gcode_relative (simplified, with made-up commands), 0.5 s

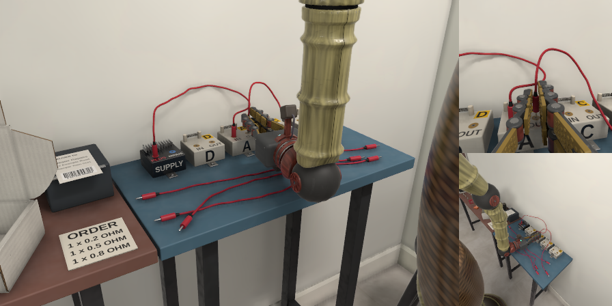R 652 -105 836, 93 -36 2, -36 -93 1, 9. Camera 29 509 1179, 67 -59 -44, -66 -75 -1

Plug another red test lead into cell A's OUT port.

G91 G1 X-1.0 Y0.7 Z-15.0 A0.2 B0.9 C0.0 S0.0
